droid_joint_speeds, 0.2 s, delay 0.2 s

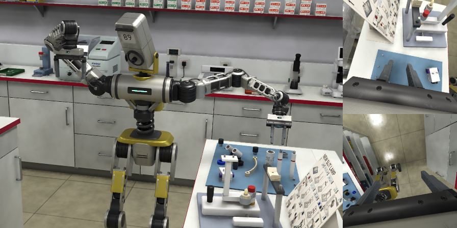R joints -5 132 43 103 -39 106 -140, 301 -269 483, 0 0 -100, 0 -100 0, 110. L joints 74 131 -88 89 -53 59 -56, 181 663 221, 54 -2 -84, -6 -100 -1, 37. Torso joints 417. Base. Camera 2011 453 846, -95 -15 -28, -16 99 4

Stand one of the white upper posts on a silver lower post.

[0.00, 0.00, 0.00, 0.01, 0.00, -0.01, 0.00, 0.00, 0.10, 0.14, -0.25, -0.23, 0.02, 0.01, -0.16, 0.67, 0.003, 0.000, 0.000, 0.00]
